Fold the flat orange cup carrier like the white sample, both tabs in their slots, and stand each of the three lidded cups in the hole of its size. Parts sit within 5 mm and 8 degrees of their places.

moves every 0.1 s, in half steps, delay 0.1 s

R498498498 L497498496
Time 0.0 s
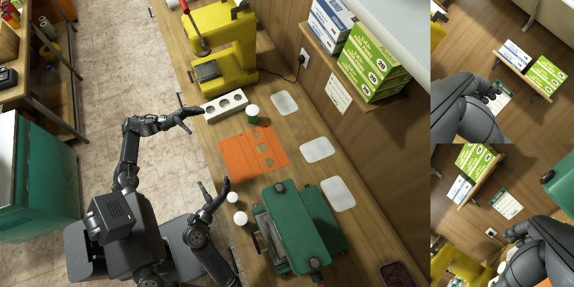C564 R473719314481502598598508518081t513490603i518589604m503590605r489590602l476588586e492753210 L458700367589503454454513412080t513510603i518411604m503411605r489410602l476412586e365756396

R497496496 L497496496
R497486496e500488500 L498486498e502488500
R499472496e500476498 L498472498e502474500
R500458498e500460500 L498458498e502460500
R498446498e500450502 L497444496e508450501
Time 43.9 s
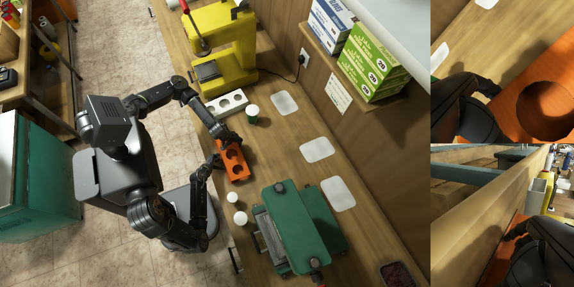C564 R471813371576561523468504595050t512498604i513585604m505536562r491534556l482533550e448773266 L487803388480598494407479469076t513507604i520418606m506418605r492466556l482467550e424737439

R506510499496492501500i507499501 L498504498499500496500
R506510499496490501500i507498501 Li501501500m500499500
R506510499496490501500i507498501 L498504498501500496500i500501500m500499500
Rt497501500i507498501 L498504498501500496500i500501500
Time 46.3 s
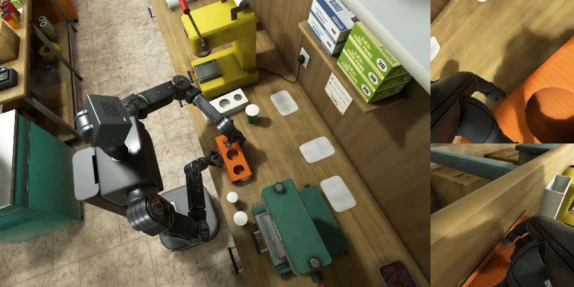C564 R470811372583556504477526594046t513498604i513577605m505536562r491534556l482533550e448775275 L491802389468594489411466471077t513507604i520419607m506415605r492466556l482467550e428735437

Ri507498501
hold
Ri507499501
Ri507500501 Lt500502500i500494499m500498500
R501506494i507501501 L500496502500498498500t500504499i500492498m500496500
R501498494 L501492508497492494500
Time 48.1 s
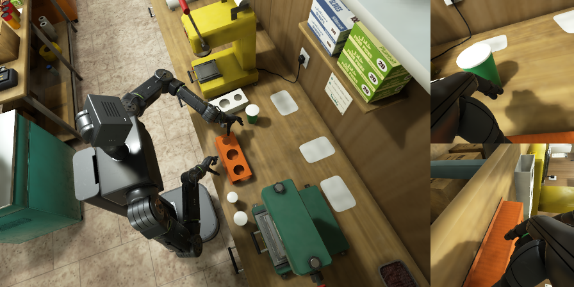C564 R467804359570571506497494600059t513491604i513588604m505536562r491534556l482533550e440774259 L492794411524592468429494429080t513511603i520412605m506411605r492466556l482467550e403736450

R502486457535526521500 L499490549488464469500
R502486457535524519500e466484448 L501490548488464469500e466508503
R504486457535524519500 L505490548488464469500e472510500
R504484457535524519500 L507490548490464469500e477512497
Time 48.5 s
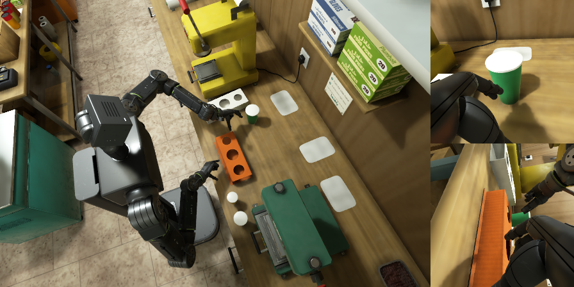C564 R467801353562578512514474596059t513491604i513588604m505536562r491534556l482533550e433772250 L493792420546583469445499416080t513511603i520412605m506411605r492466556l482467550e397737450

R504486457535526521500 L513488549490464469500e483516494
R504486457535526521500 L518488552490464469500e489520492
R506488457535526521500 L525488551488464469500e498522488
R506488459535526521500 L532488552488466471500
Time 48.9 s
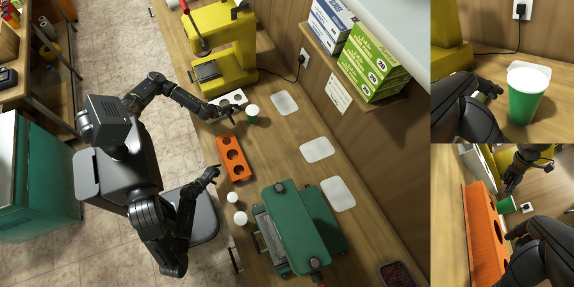C564 R468799346554582520532458585059t513491604i513588604m505536562r491534556l482533550e426769243 L497790429566571476464501407080t513511603i520412605m506411605r492466556l482467550e394740449

R506488459535524519500 L534490544490472475500
R506488459535526519500 L531492534493478481500
R504488457535526519500 L521494519496486488500
R504488457535528519500 L509496509499492494500
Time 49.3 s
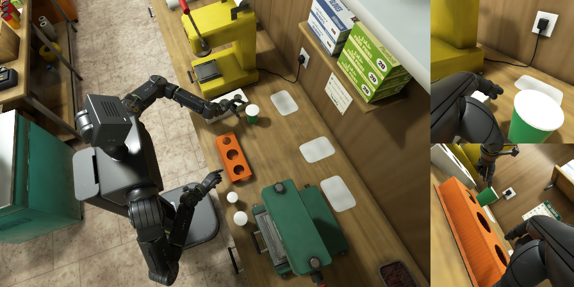C564 R469797339547583530549447569059t513491604i513588604m505536562r491534556l482533550e416766238 L503788436577562482477500403080t513511603i520412605m506411605r492466556l482467550e396743447

R504488457533528518500
R506490459533532516500
R507490461530534512500
R505490461530538510500
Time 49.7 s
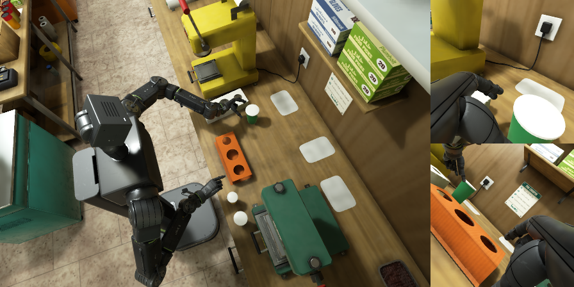C564 R470795333544581538565442548059t513491604i513588604m505536562r491534556l482533550e403763237 L503788436578561483479500402080t513511603i520412605m506411605r492466556l482467550e397744447

R505490461527540508500e397494543
R505490461525540508500e400492553
R505490461525540507500e406490560
R505490461525542507500
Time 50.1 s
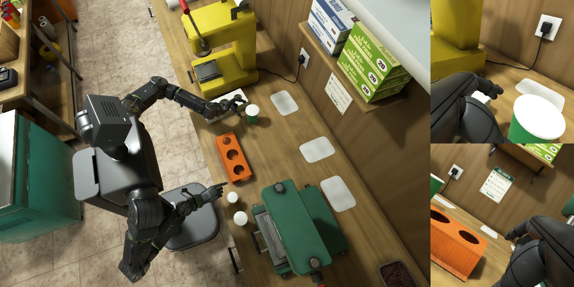C564 R471793326549577540577440522059t513491604i513588604m505536562r491534556l482533550e386762245 L503788436578561483479500402080t513511603i520412605m506411605r492466556l482467550e397744447

R505490461525542507500e427488557
R507490463525542507500e459492536
R506492471519532505500e484496514
hold
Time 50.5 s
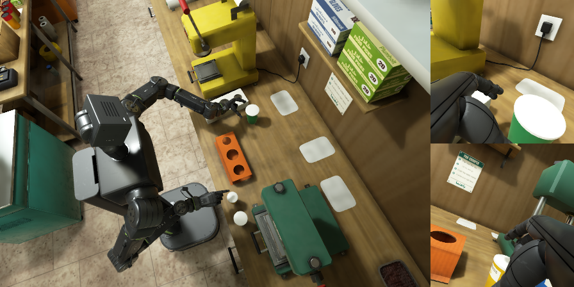C564 R472792320555574539581442496059t513491604i513588604m505536562r491534556l482533550e377760252 L503788437578561483479500402080t513511603i520412605m506411605r492466556l482467550e397744447

hold
hold
hold
hold
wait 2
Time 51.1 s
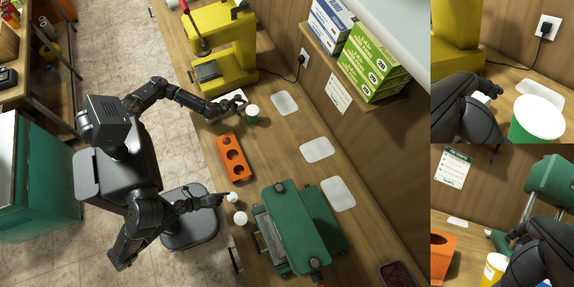C564 R473792320556574538581442492059t513491604i513588604m505536562r491534556l482533550e377760252 L503788436578561483479500402080t513511603i520412605m506411605r492466556l482467550e397744447

R500500498 L498498498
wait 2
R502498486508514503500e493500507
R504496473517526506500e495500507
R505492465525536507500e495500507
R507490463527540506500e501502504
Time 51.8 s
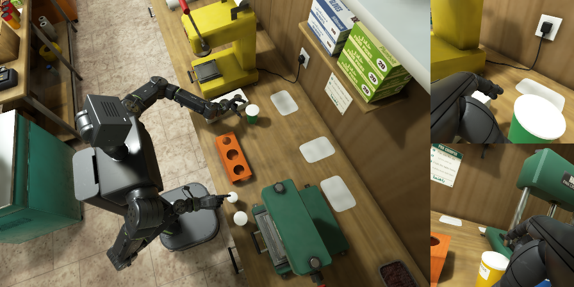C564 R474791316558572537581446479059t513491604i513588604m505536562r491534556l482533550e376760252 L503788437578561483479500402080t513511603i520412605m506411605r492466556l482467550e397744447

R507490463527542506500e503504506
R509492462525542508500e509508505
R509492462525540508500e507508507
R509492462525540508500e511510505
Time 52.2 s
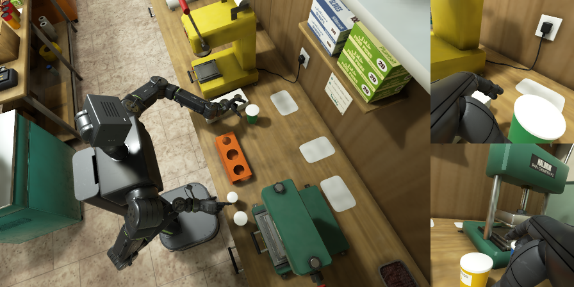C564 R475790311563570534576453455059t513491604i513588604m505536562r491534556l482533550e377761253 L503788437578561483479500402080t513511603i520412605m506411605r492466556l482467550e397744447

R509492462525540508500e511512508
R509492462525540508500e517516506
R509494462525540508500e518516510
R509494462525540508500e512516516
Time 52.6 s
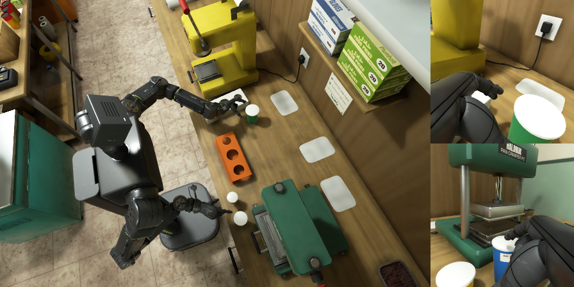C564 R477788304568568529563468430059t513491604i513588604m505536562r491534556l482533550e380763254 L503788437577561483479500402080t513511603i520412605m506411605r492466556l482467550e397744447

R511494462525542508500e503516532
R511494462525542508500
R513496462525542507500
R513498462523540507500
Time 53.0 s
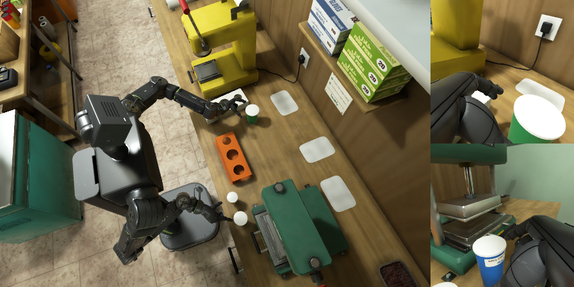C564 R479788298570567524548481414059t513491604i513588604m505536562r491534556l482533550e380765258 L503788437578561483479500402080t513511603i520412605m506411605r492466556l482467550e397744447

R515502462523538509500
R515504464523536507500
R514504472519530505500
R511504478513522504500
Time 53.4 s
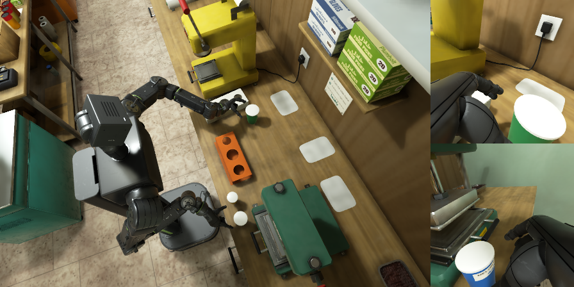C564 R482788292572567517528495404059t513491604i513588604m505536562r491534556l482533550e380768266 L503788437578561483479500402080t513511603i520412605m506411605r492466556l482467550e397744447

R506504487507512503500
R501502492504506501500
hold
hold
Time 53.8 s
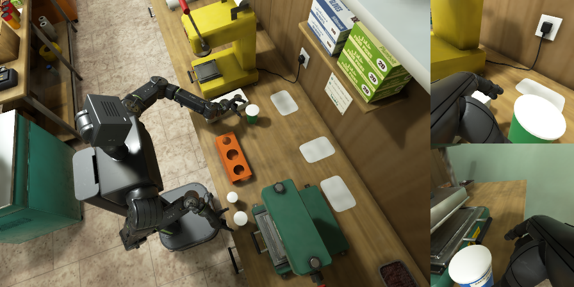C564 R483789290572568515521500402059t513491604i513588604m505536562r491534556l482533550e381769270 L503788437578561483479500402080t513511603i520412605m506411605r492466556l482467550e397744447

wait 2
Ri501500500m500500504
Rt500499500i503500501m499505520
Ri506501500m498525537
Rt500499500i506501500m497546538
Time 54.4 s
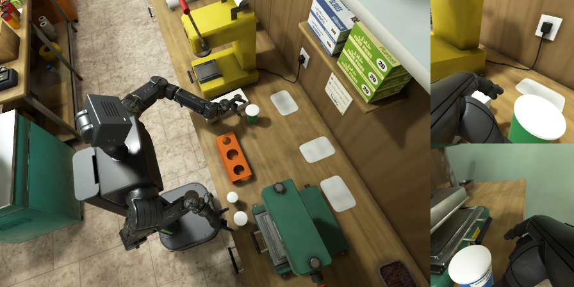C564 R483789290572568515521500402061t513490603i516588605m505540582r491534556l482533550e381769270 L503788437578561483479500402080t513511603i520412605m506411605r492466556l482467550e397744447

Rm499543524
Rm502530507
Rm503516500
hold
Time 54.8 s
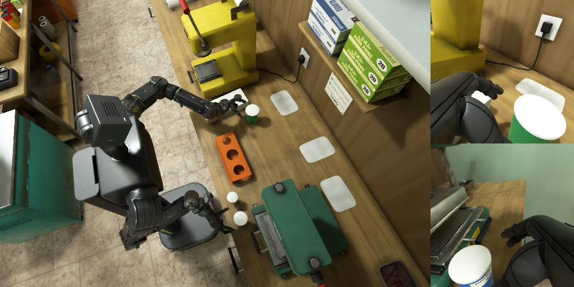C564 R483789290572568515521500402081t513490603i520587605m504585605r491534556l482533550e381769270 L503788437577561483479500402080t513511603i520412605m506411605r492466556l482467550e397744447

hold
Rm500501500
L500498498
L507502495
L517508494t500499500i500501500
